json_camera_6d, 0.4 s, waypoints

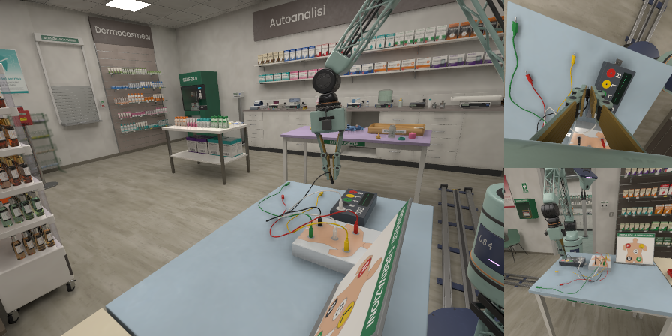R 307 21 950, 11 98 17, 89 -2 -45, 10. Camera 451, -6 -95 -30
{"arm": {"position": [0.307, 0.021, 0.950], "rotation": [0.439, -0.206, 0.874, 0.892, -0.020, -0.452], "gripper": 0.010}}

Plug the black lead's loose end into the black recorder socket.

{"arm": {"position": [0.332, 0.028, 0.905], "rotation": [0.374, 0.096, 0.923, 0.925, 0.034, -0.378], "gripper": 0.000}}
